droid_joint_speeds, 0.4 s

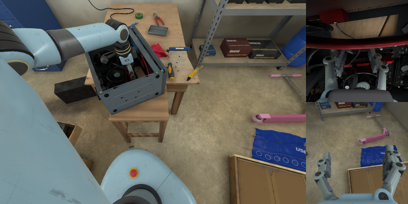R joints -3 12 95 36 -29 138, 525 -268 614, 83 21 -52, 36 -91 21, 104. L joints 3 29 76 32 -68 -37, 384 451 485, 12 -2 -99, -49 -87 -4, 50. Torso joints 323. Camera 126 46 980, 36 36 -86, 70 -71 0

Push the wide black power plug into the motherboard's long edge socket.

[0.00, 0.01, 0.00, 0.01, 0.01, -0.01, 0.00, -0.02, 0.03, 0.10, 0.02, -0.05, 0.03, 0.54, 0.001]
